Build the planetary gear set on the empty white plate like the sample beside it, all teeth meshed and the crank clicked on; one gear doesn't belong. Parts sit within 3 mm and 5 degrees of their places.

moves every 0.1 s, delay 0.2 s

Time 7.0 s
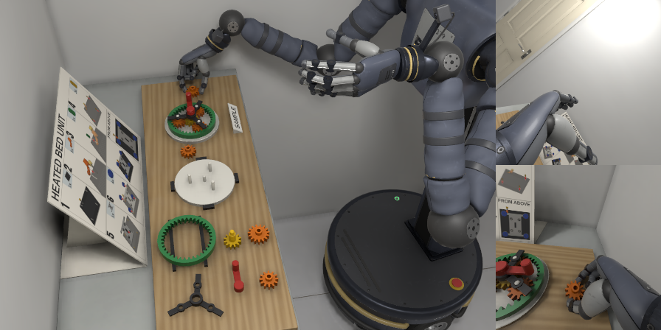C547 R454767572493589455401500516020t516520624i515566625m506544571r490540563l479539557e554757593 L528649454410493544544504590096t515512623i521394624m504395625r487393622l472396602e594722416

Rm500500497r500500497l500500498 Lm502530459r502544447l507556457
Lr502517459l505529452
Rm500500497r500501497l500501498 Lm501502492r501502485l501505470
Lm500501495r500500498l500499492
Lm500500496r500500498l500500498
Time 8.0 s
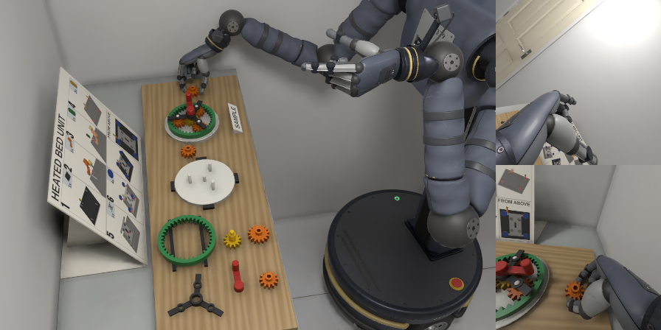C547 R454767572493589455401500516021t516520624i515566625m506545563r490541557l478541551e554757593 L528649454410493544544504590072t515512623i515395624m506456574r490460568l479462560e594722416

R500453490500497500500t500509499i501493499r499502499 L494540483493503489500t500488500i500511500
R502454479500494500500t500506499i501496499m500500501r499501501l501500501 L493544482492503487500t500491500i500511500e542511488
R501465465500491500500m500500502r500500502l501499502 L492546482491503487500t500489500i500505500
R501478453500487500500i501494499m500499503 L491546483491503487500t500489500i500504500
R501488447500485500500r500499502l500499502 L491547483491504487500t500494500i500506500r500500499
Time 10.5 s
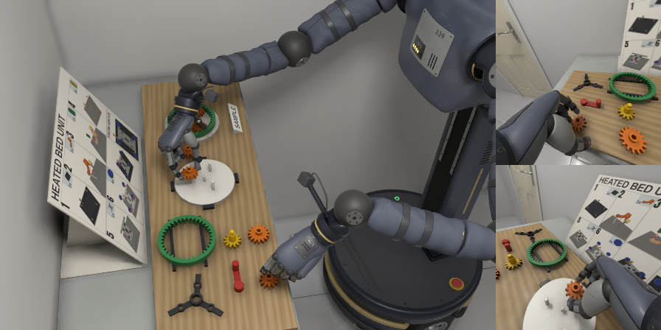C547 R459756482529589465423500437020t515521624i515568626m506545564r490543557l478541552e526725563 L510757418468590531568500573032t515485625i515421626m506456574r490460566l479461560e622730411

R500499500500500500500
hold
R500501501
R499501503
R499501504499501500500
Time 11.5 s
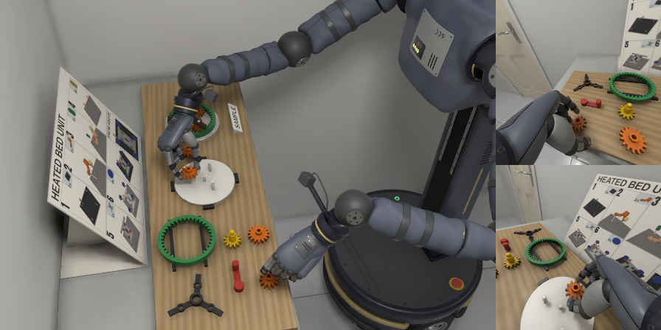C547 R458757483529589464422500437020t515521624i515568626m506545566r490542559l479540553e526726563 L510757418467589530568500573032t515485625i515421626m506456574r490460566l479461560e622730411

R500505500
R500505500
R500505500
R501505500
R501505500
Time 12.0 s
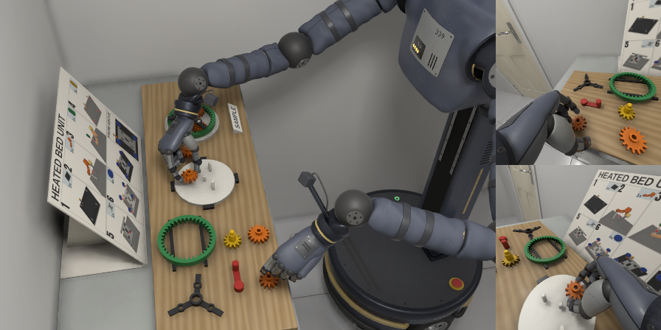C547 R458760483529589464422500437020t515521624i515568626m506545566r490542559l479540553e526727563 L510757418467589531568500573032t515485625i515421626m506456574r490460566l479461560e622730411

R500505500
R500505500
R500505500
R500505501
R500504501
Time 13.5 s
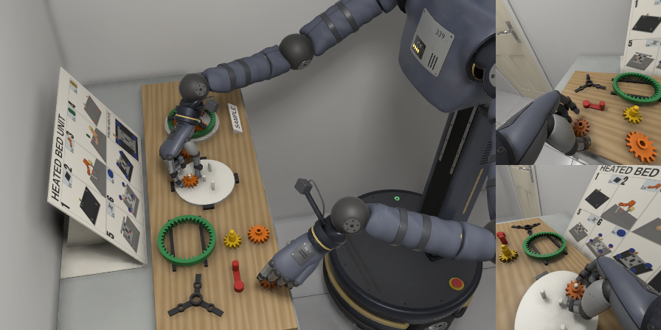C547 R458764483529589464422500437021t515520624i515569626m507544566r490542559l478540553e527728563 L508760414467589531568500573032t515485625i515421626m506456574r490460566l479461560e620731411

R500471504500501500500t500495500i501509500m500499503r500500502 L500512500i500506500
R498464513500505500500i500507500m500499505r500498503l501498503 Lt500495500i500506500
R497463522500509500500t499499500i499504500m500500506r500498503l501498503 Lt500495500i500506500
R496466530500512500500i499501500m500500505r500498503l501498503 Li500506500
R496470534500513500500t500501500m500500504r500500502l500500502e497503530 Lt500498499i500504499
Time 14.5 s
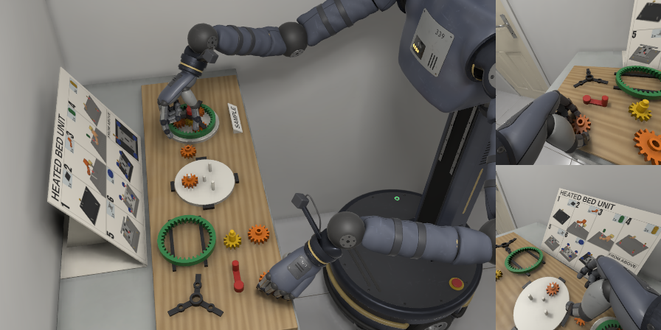C547 R455739503518589458408500461032t515514624i515579626m506544574r490540564l478538558e525730580 L507767413468589532569499573019t515477624i515430625m506456573r490460565l479461559e620733413

R500501502l500501501 Lm500500497l500500498
R500500500500500500500 Lm500500497r500499498l500499498
hold
L500496501
L498482505
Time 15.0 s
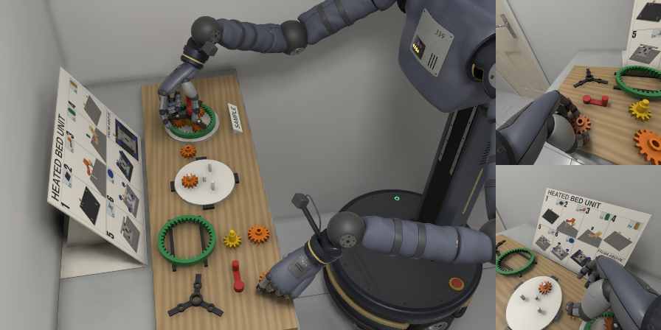C547 R454738507515589457406500467032t515514624i515579626m506544574r490540566l478539560e525731583 L507767413468589532569499573019t515477624i515429625m506456568r490460561l479460555e620733413

L494469512e490492496
L487466524499501501500e481494500
L482471535499502500500e474499506
L479479542500502500500e469503512
L478485545500502500500e468504516
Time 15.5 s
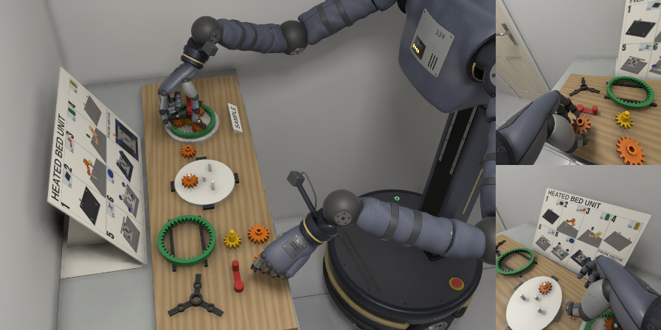C547 R455738507515589457406500467032t515514624i515579626m506544574r490540566l478539560e525731583 L503755420467589531569500572019t515477624i515429625m506456567r490459560l479460555e616731412

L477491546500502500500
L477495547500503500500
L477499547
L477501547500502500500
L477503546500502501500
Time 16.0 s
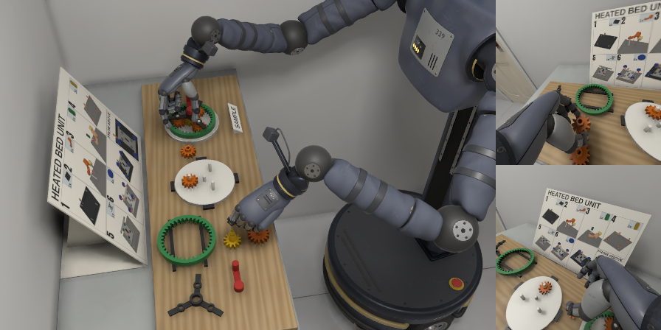C547 R454738507515589457406500467032t515514624i515579626m506544574r490540566l478539560e525731583 L491749444469589533573500569019t515477624i515429625m506456567r490459560l479460555e599733421

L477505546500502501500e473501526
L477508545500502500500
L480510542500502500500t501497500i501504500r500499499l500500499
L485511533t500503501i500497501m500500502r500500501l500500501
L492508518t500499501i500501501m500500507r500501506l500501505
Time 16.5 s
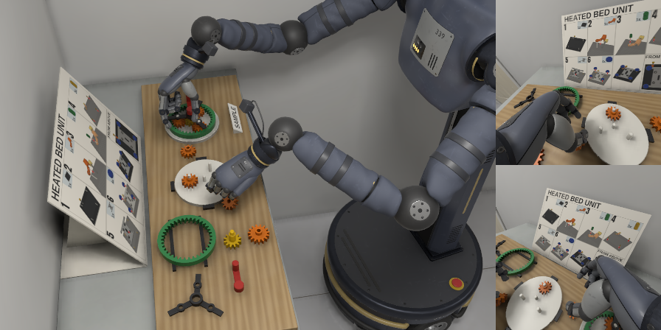C547 R454738507515589457406500467032t515514624i515579626m506544574r490540566l478539560e525731583 L478752469470589534575500566013t515473623i515433624m506456567r490459560l479460555e583735435

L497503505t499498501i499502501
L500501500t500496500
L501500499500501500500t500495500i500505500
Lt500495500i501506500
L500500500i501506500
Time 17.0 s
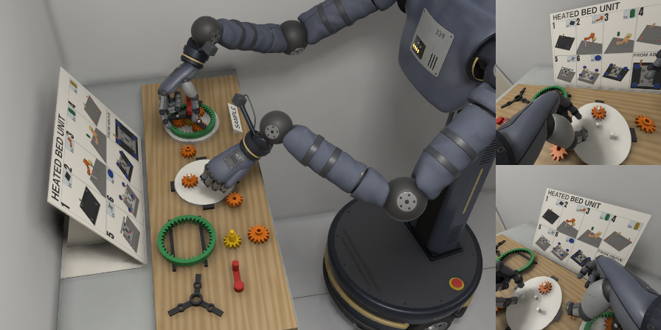C547 R454738507515589457406500467032t515514624i515579626m506544574r490540566l478539560e525731583 L475755476470589534575500566010t515471624i515436626m507457574r490460566l478461559e578735442

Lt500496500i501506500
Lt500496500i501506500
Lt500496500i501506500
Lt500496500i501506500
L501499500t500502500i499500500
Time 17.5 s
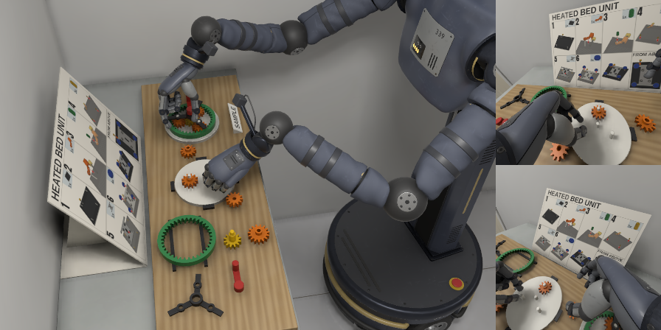C547 R454738507515589457406500467032t515514624i515579626m506544574r490540566l478539560e525731583 L475755476470589534576500565000t515464624i516444626m507456574r490460566l478461559e578735442

L505499499499499500500t500512500i498486499
L511500497t500520500i498473500
L516500496498498500500t500520500i499474499
L518500496497497501500i500484499
L520500496497497501500
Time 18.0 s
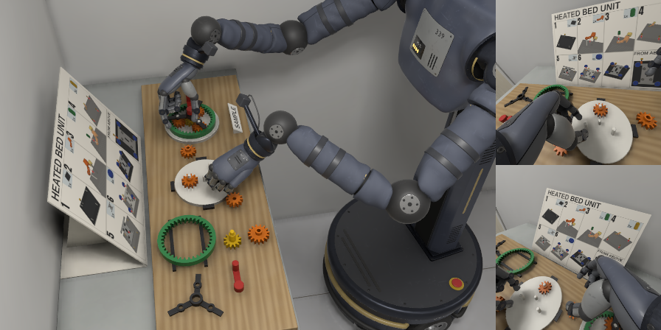C547 R454738507515589457406500467032t515514624i515579626m506544574r490540566l478539560e525731583 L478755475470590533575501566017t515476625i515431626m507456574r490460566l478461559e580736441

L520500495497498500500
L518500495498498500500
L515500497498498500500
L512500498498498500500
L508500498
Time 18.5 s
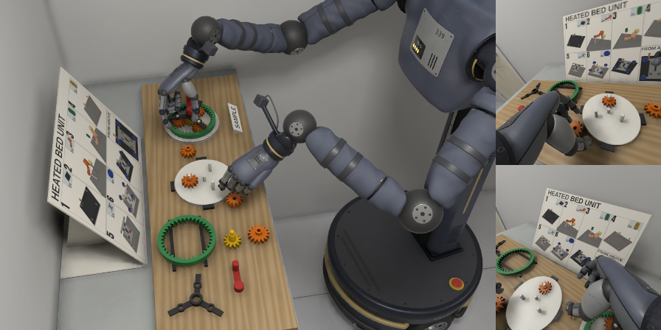C547 R454738507515589457406500467032t515514624i515579626m506544574r490540566l478539560e525731583 L488755473467591527572505569032t515485624i515421625m507456574r490460566l478461559e586740438

L504500499
hold
hold
L495505492500501500500
L490511485500503499500
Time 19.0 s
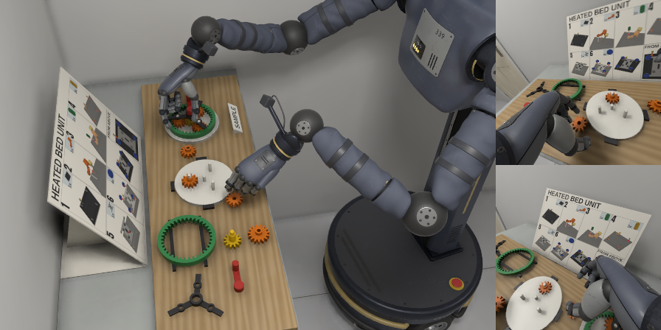C547 R454738507515589457406500467032t515514624i515579626m506544574r490540566l478539560e525731583 L491755472467591525571506570032t515485624i515421625m507456574r490460566l478461559e589741436

L491516486500503499500
L495518492t500494500i500504500e505501496
L499518497t500493500i500505500
L500514499
L501508500t500495500i500505500
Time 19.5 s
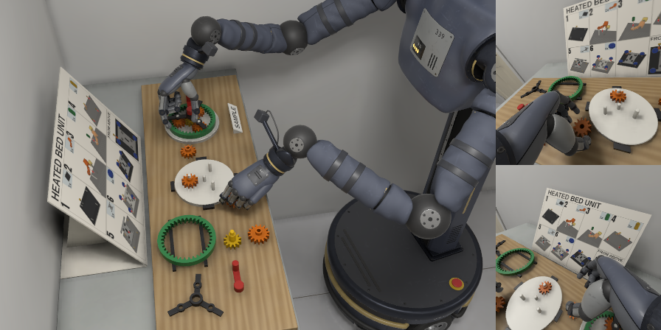C547 R454738507515589457406500467032t515514624i515579626m506544574r490540566l478539560e525731583 L487762467469591526573506568029t515483624i515423625m507456574r490460566l478461559e590740435

Lt500496500i500504500
L500500500t500496500i500504500
Lt500499500i500501500
Lt500495499i500505499m500500499r500500499l501500499
Lt500491498i501509498m500500497r500500497l501500497
Lt500489498i501511498
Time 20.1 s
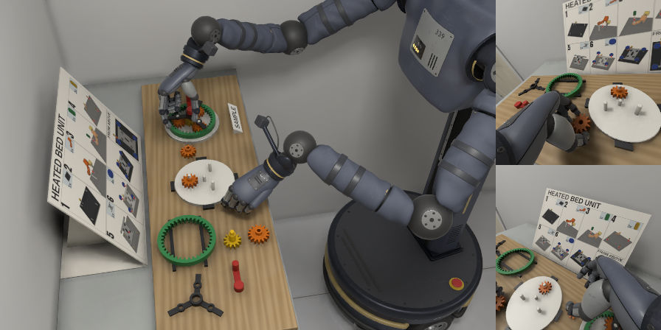C547 R454738507515589457406500467032t515514624i515579626m506544574r490540566l478539560e525731583 L487765467469591526573506568021t515477625i515427625m507456574r490460566l478461559e591742435

Lm500500497r500500497
Lt501489498i501511498m500500497r500500497l500500498
Li501511498m500500497l500500498
L500497501m500500497r500500497l500500498
L497487502504501500500t501489497m500500497r500500497l500499498
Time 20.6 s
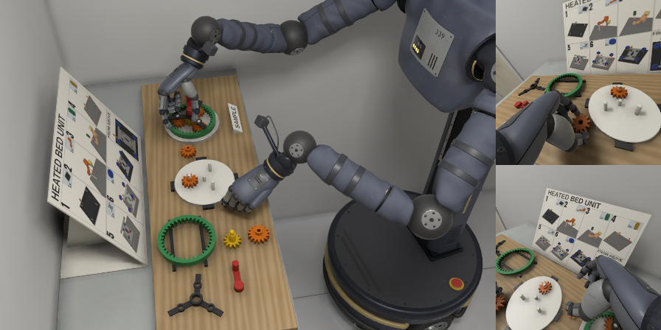C547 R454738507515589457406500467032t515514624i515579626m506544574r490540566l478539560e525731583 L487765467469591526573506568018t515476624i515429625m507456570r491460562l479460556e591741435

L492476504508502500500
L481474514506504500500m500500497r500499497l500499498
L471478523503505500500
L473490523500505500500
L480501517499503500500m500499498r499499499l500499498
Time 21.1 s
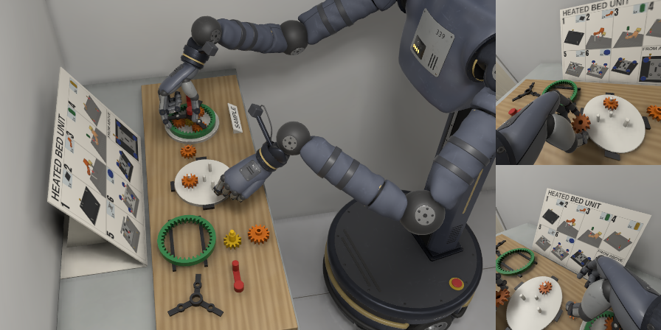C547 R455738507515589457406500467032t515514624i515579626m506544574r490540566l478539560e525731583 L482756471470589534576501565018t515476624i515429625m507456565r491460558l479459553e587739436

L491504508500502500500
L498502502e498497500
Lr500498499
hold
hold
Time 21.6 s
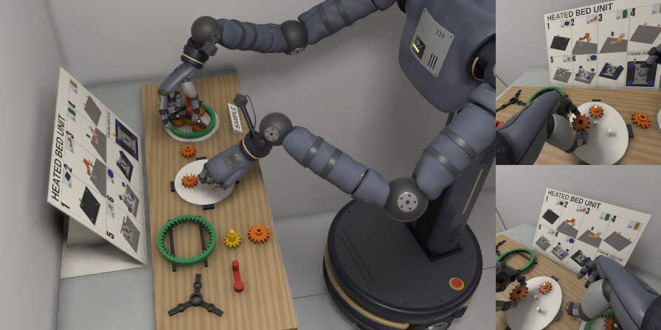C547 R455738507515589457406500467032t515514624i515579626m506544574r490540566l478539560e525731583 L474755477472589536579500562018t515475624i515429625m507455563r490459556l478458551e578735442

hold
L501501500500498500500
L502502500500496500500
L502503501500496499500
L501505501
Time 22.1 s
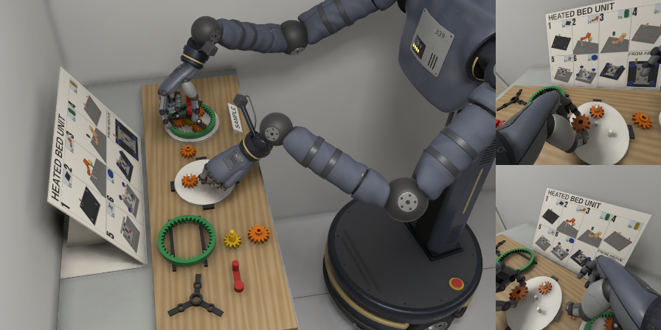C547 R454738507515589457406500467032t515514624i515579626m506544574r490540566l478539560e525731583 L475755477471589535577501563018t515475624i515429625m507455563r490457556l478458551e579735442

L500507501
L500507501
L500504500
L500504500
L500504500
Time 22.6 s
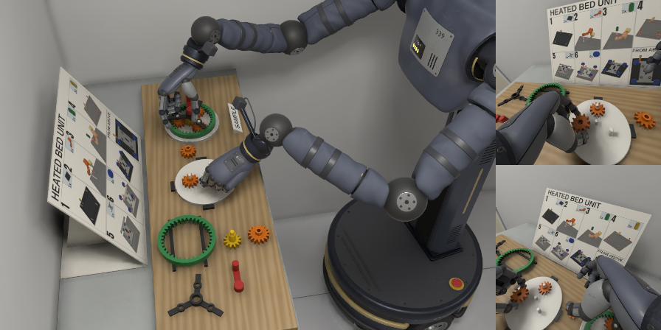C547 R454738507515589457406500467032t515514624i515579626m506544574r490540566l478539560e525731583 L475758477471589534576500565018t515475624i515429625m507455563r490457556l478458551e579736443

L500505500
L500505500
L500506500
L500506500
L500506500
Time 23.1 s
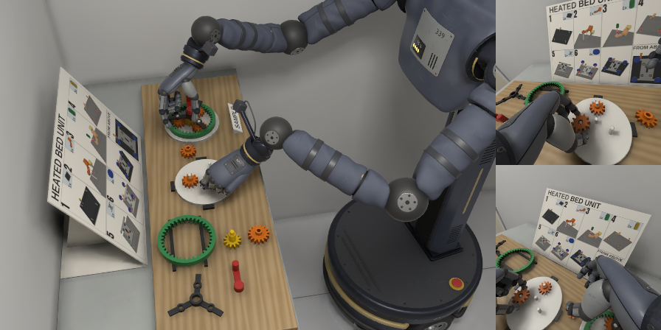C547 R454738507515589457406500467032t515514624i515579626m506544574r490540566l478539560e525731583 L475761477471589534576500565018t515475624i515429625m507455563r490457556l478458551e579737443

L500506500
L500506500
L500505500
L500500500500500500500
hold
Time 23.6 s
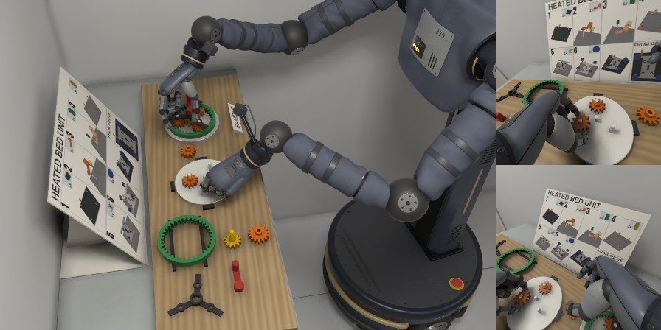C547 R455738507515589457406500467032t515514624i515579626m506544574r490540566l478539560e525731583 L475763477470589534576500565018t515475624i515429625m507455563r490457556l478458551e580738444

hold
hold
hold
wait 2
L500499500
L500497500
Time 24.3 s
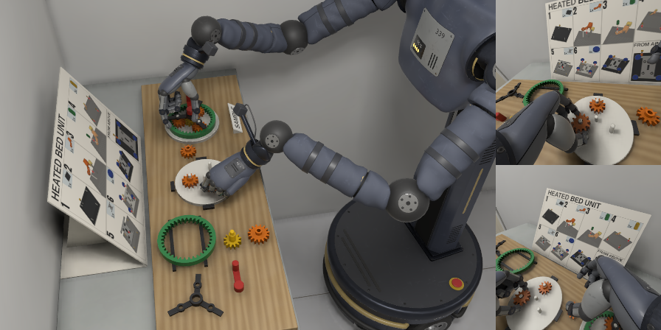C547 R454738507515589457406500467032t515514624i515579626m506544574r490540566l478539560e525731583 L475763477470589534576500565018t515475624i515429625m507455563r490457556l478458551e580738444

L501497500501501500500t501492499i501510498
hold
L501500500501501500500
L501502500t501491498
L501504500
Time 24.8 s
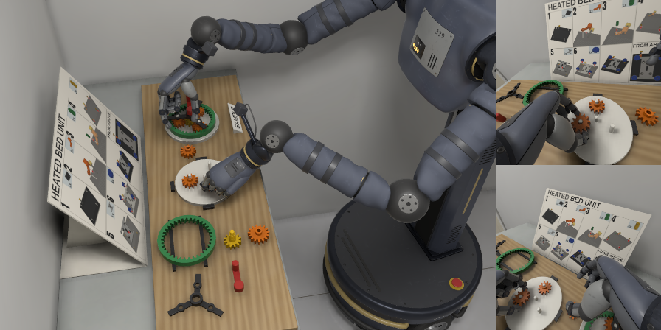C547 R454738507515589457406500467032t515514624i515579626m506544574r490540566l478539560e525731583 L475762477471589535577500564019t515476624i515429625m507455563r490457556l478458551e580738443

L501505501
L501506501t501490498i502511498
L501507500
L500507500
L500500500t500491498
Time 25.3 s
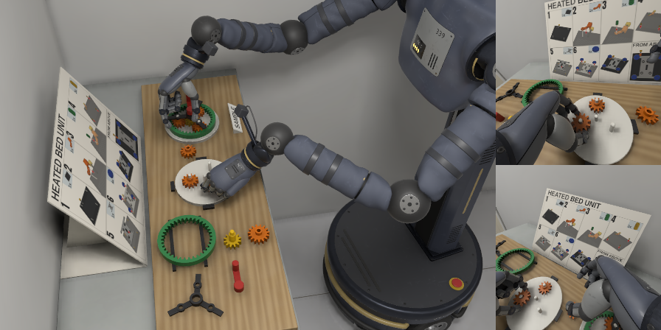C547 R455738507515589457406500467032t515514624i515579626m506544574r490540566l478539560e525731583 L475763477470589535577500564017t516474624i516430625m507455563r490457556l478458551e581739443

L500499501
hold
hold
hold
hold
